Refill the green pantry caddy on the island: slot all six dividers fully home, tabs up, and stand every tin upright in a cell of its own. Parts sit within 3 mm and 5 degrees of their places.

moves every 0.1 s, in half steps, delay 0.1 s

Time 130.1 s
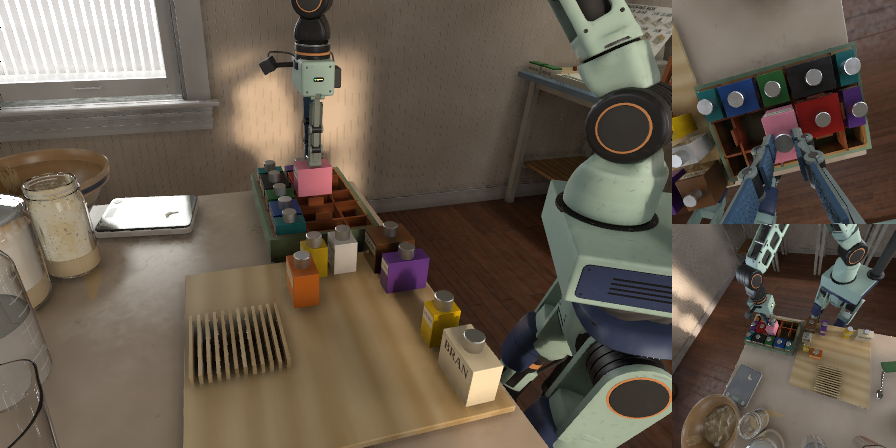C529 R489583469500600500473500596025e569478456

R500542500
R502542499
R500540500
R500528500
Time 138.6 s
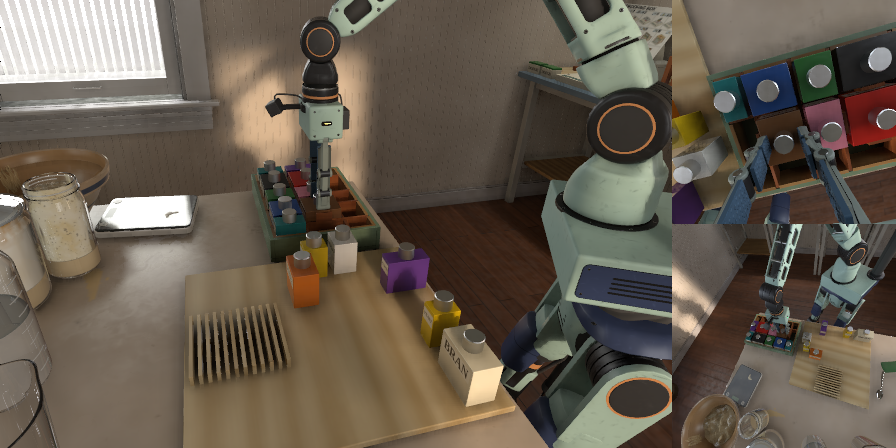C529 R493597454500600500473500596041e566478453

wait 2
R500480500
R500458500
R506432494
R515418482
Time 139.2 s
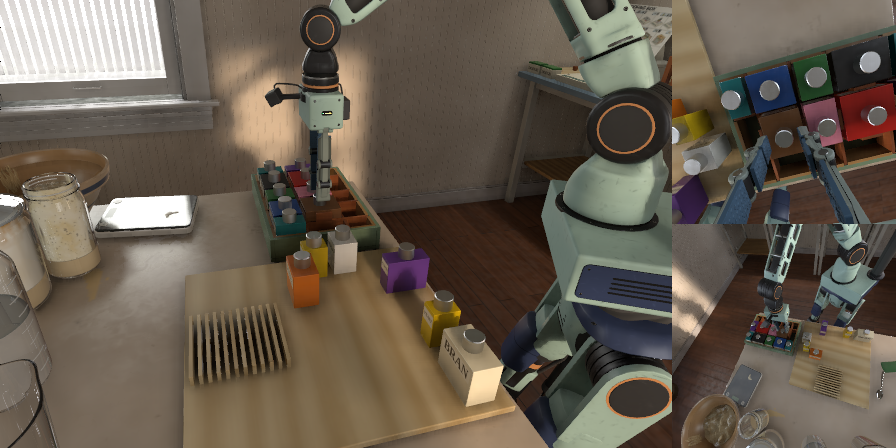C529 R493591454500600500473500596041e568477452

R536434455
R557466428
R567488414
R569498413
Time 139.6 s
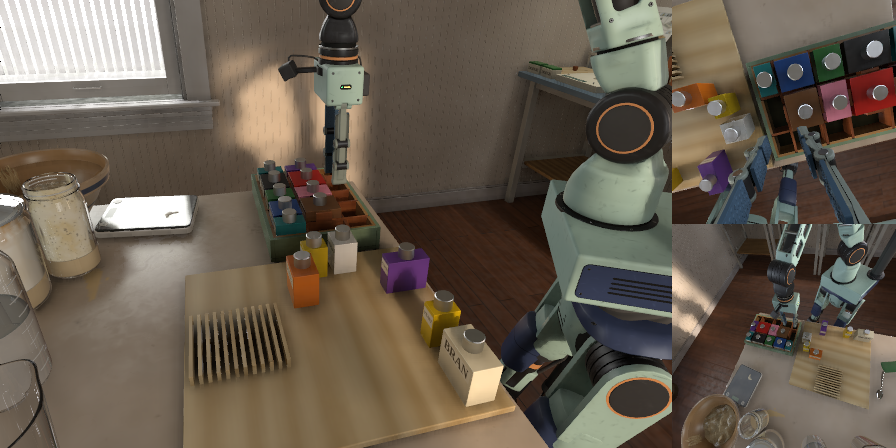C529 R502579442499600500472500596041e578468443

R569502413
R569506413
R569512413
R565518418499502498500
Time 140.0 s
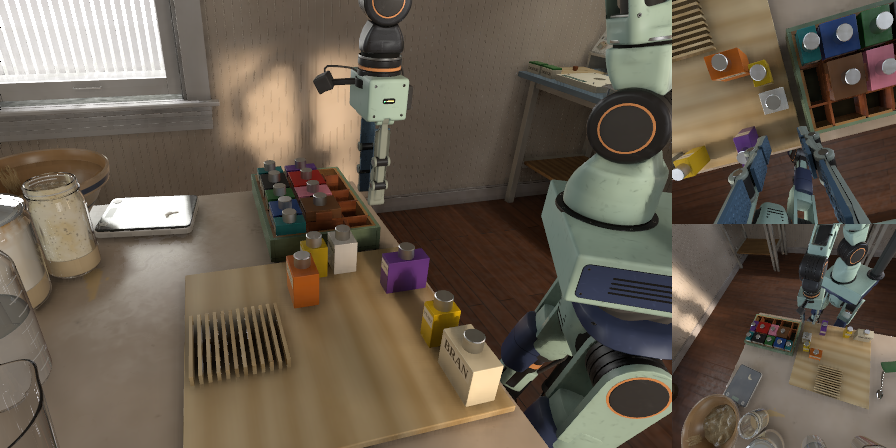C529 R517580423499600500473499596041e589462431

R559528424
R548536437
R529536463
R512528485
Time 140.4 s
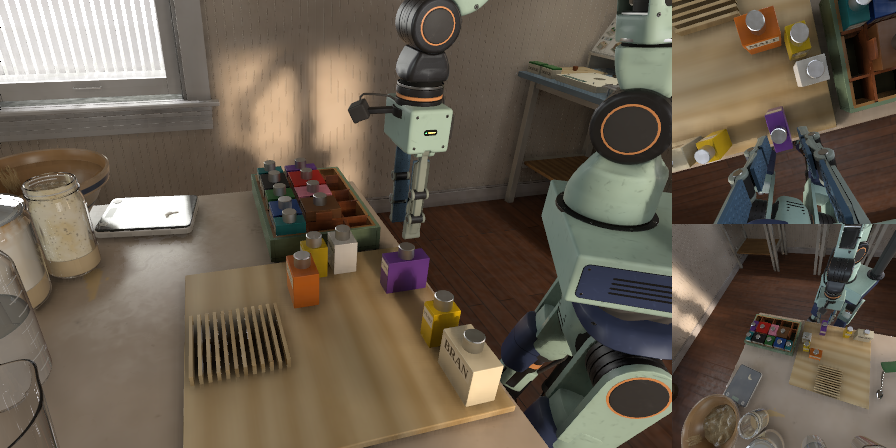C529 R529587408499600501473499596041e595460423

R504516495
hold
hold
R498500501
R498502501
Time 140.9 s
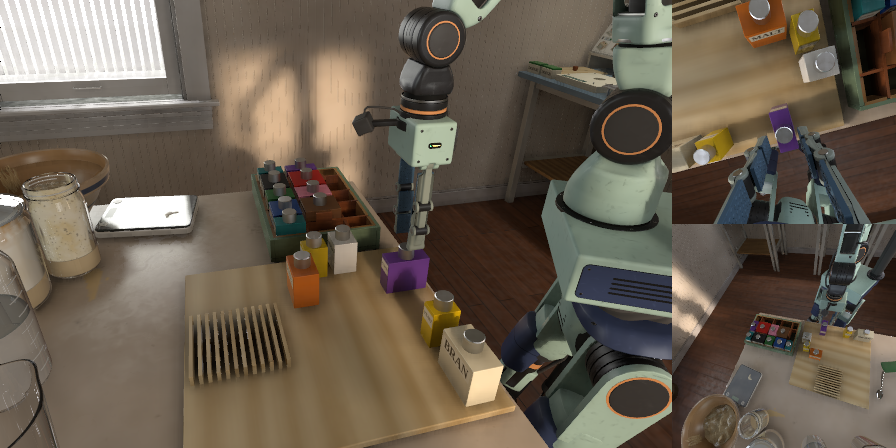C529 R530589407500600500473500596041e593460424

R498512501500498500500
R498524501e478506521
R500530500500498500500
R500528500
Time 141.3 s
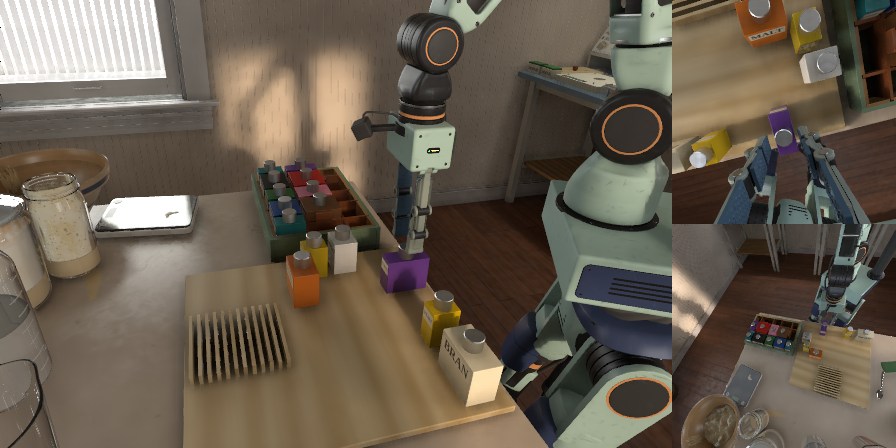C529 R530592408500600500472500596041e590461426

R501518497
R500508500
hold
R500502500
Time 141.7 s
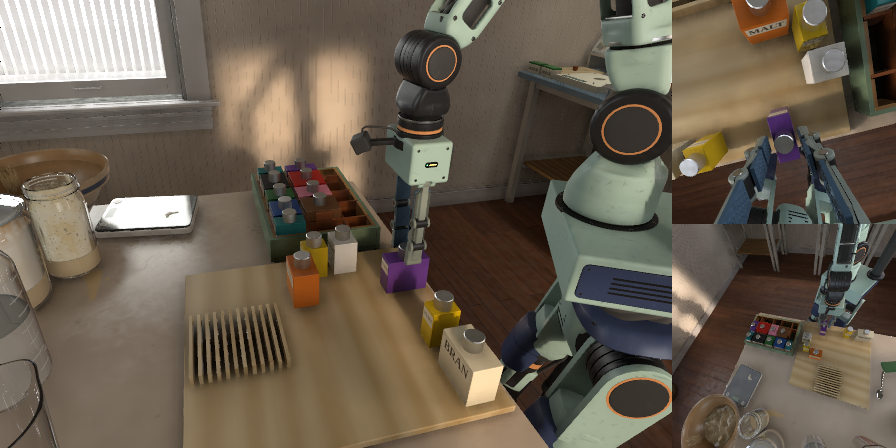C529 R529596407500600500472500596041e586462429

R500500500500500500460
R500500500
hold
hold
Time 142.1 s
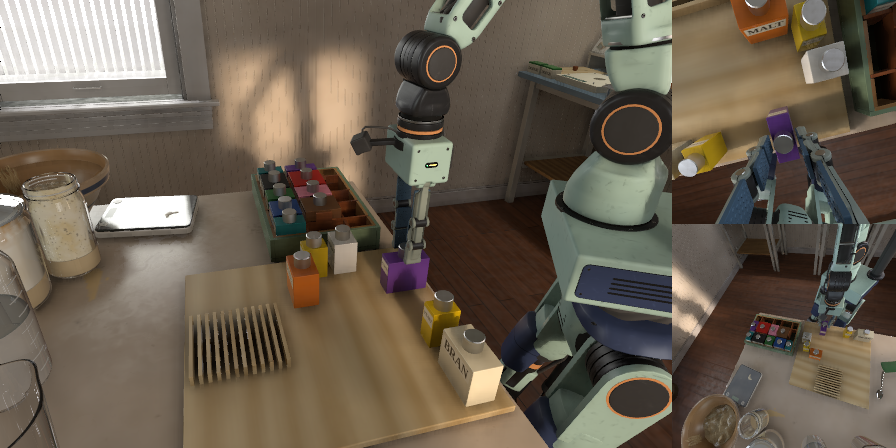C529 R529596408500600500472500596031e586462429

hold
hold
hold
hold
R500480500
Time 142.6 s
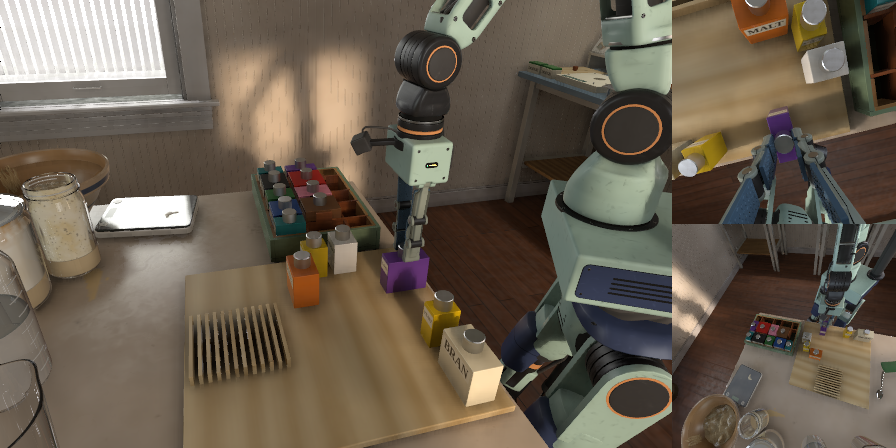C529 R529596408500600500472500596025e586463429

R498458501
R489430509
R479414522
R458424542
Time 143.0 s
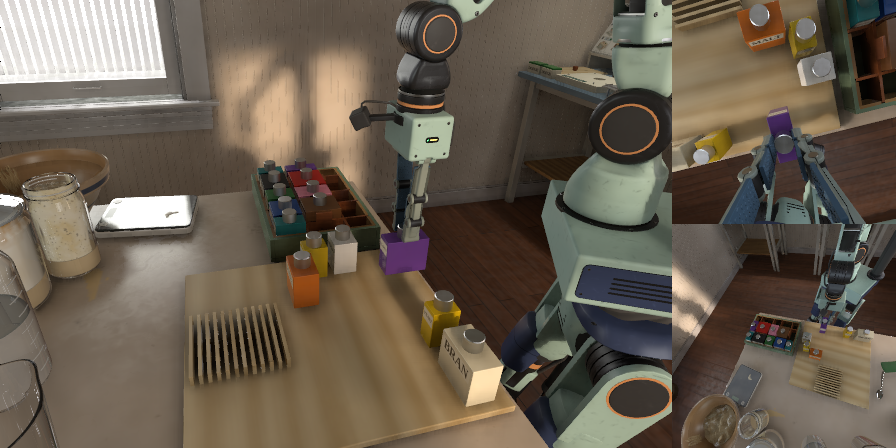C529 R528585409499600500472500596025e593460425

R441446560
R427466573
R423480580
R424492579
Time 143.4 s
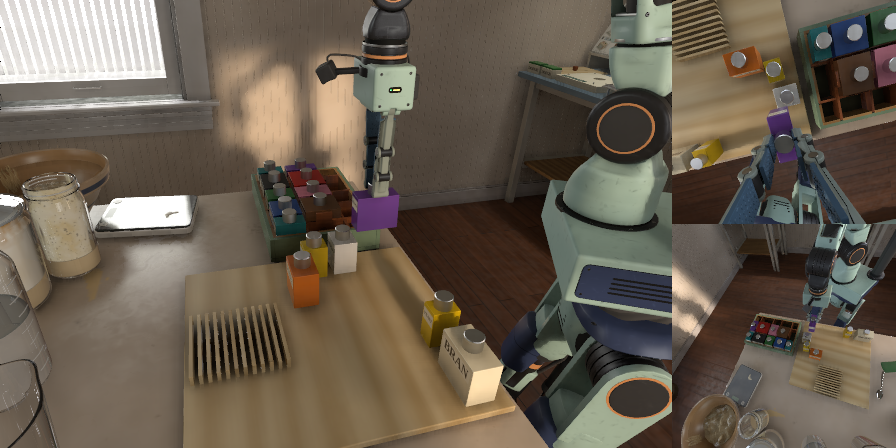C529 R515574422500600499472501596025e593461428

R425500577
R430512569e446530557
R441524557
R467530534
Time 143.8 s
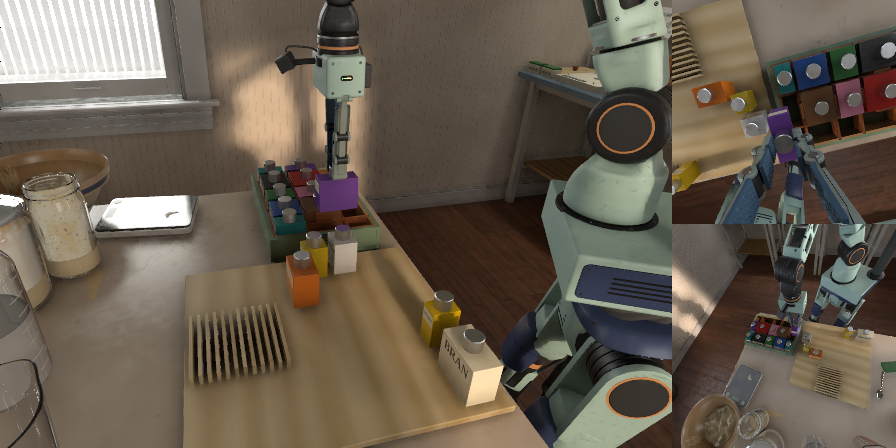C529 R499575438501600499472501596025e580467441

R490530511502500503500
R501518497
hold
hold
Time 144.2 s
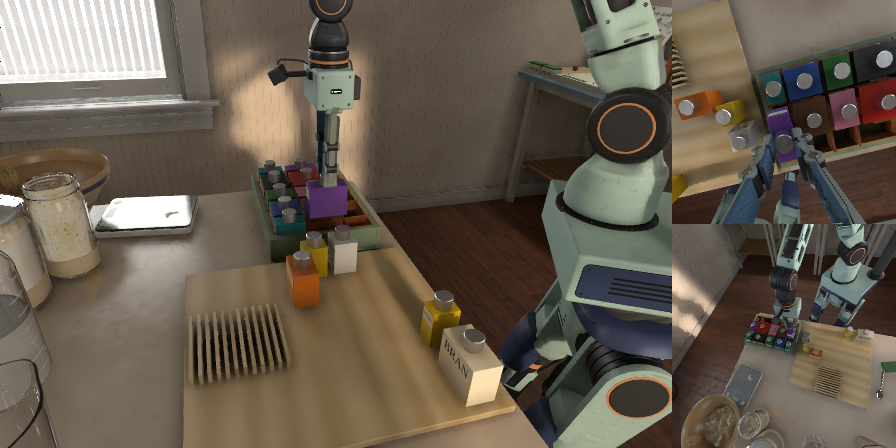C529 R497580441499600500472499596025e575470445

R501508502
R501516502500498500500
R501526502
R500532500
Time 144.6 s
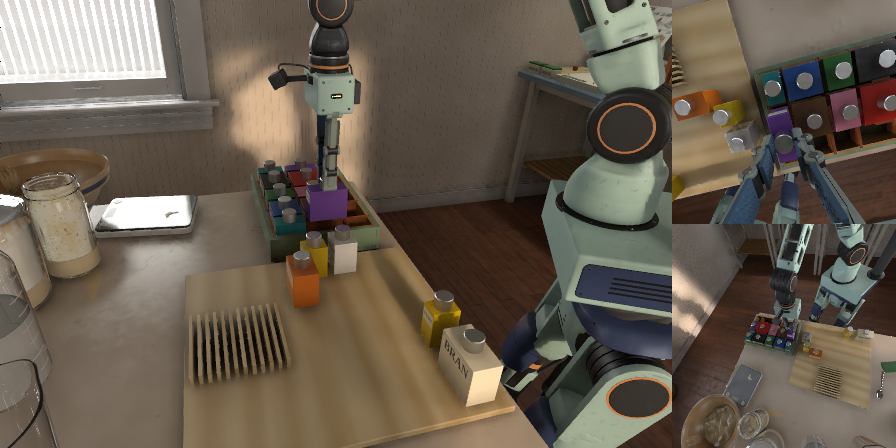C529 R497583441499600500471499596025e574470445

R500538500
R500540500
R500542500
R502540499
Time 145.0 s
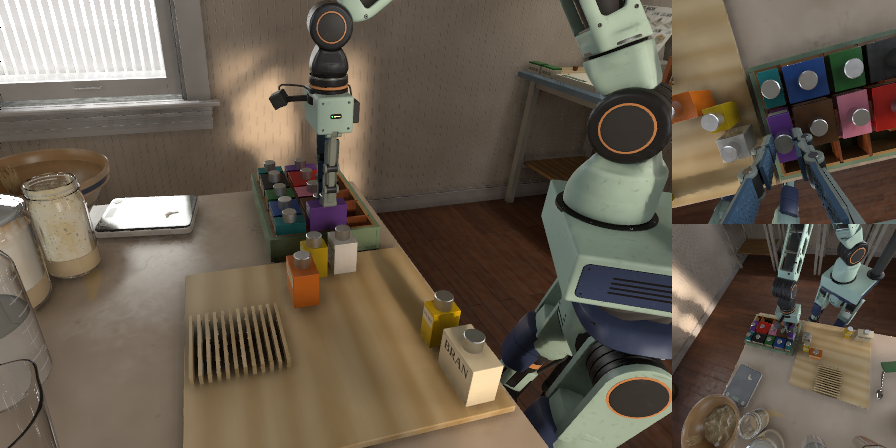C529 R497591441500600500471500596025e571473447

R500530500
R499518498
hold
hold
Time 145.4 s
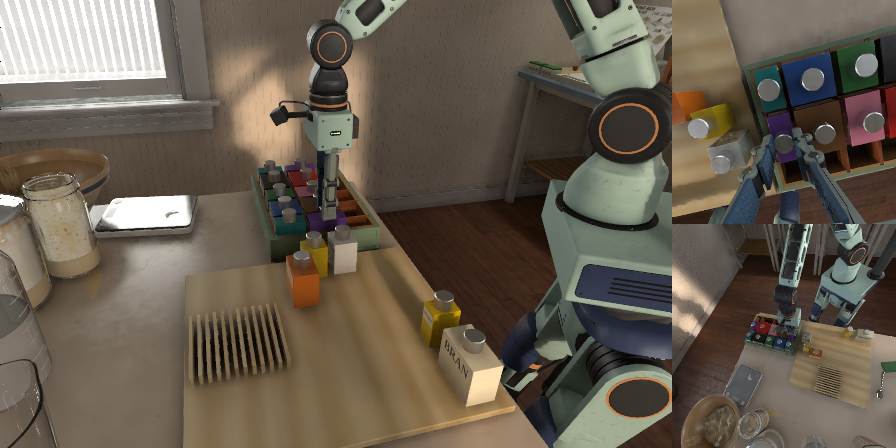C529 R496597441499600500471499596025e568475448

hold
R501502502499500498516
hold
R500502500500500500500
R500500500
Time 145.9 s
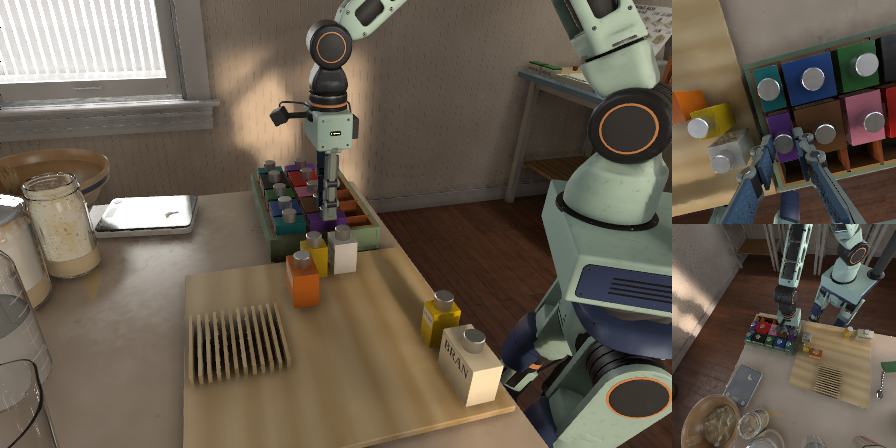C529 R497597441500600500471500596032e567475448

hold
hold
hold
hold
R500480500
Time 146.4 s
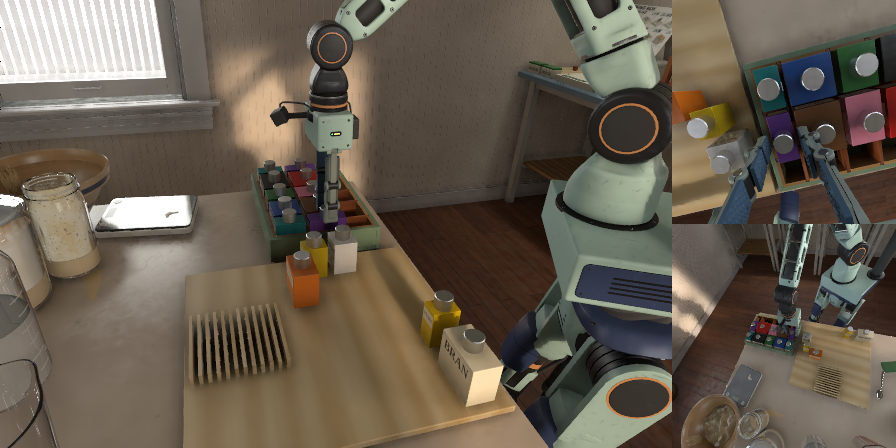C529 R497597441499600500471499596041e567475448

R499456498
R499434487
R495428468
R487454433e503492477
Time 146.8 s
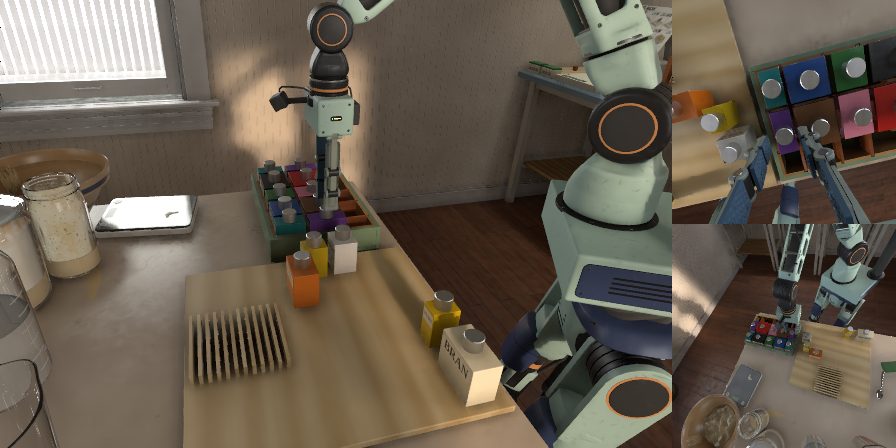C529 R497589440499600500471499596041e571472446

R483490403499498498500
R482516398
R485524411
R492528444
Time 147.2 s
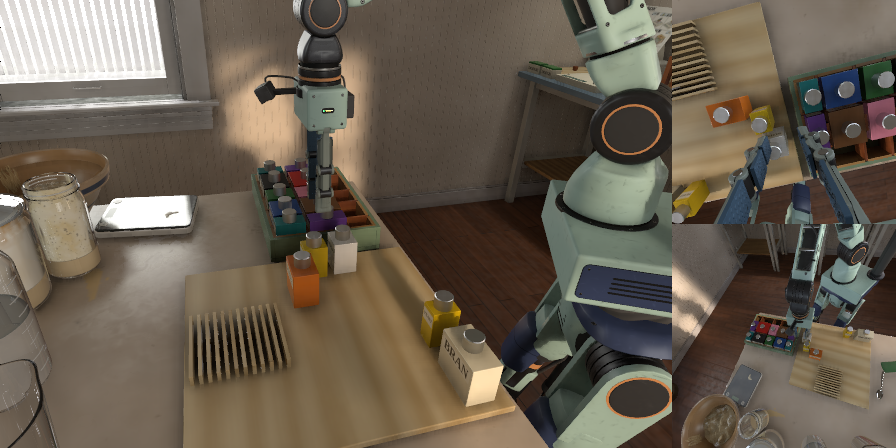C529 R493584422500600500470500595041e569472440

R495528477
R498518497
hold
hold
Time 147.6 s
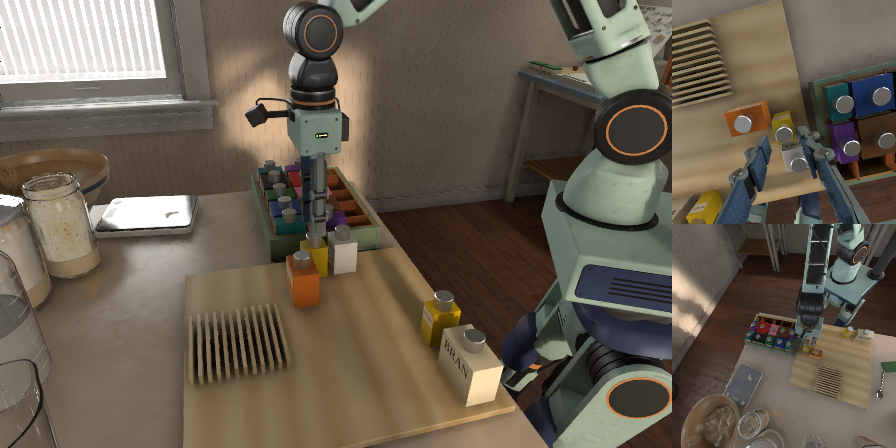C529 R492589415500600500470500595041e564474438

hold
R500512500
R500524500
R500530500
